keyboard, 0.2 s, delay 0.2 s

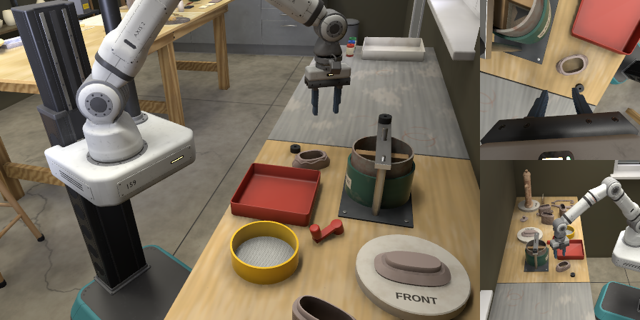R 210 437 988, 0 100 0, -100 0 -9, 47. Base. Camera 594, -3 51 86, 100 6 0

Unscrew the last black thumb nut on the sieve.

> d39 r22 s26 e20
